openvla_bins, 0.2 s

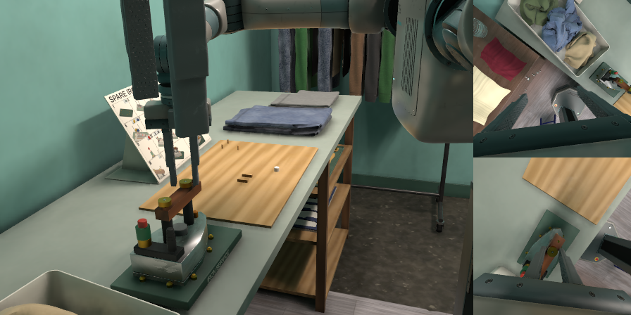R -109 45 985, 5 94 35, 100 -6 1, 34. L -62 -50 408, 4 93 36, -41 -31 86, 128. Base. Camera 565, -4 -93 -35

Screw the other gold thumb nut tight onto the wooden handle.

128 129 128 124 56 103 79 128 128 128 128 128 128 255 128 128 128
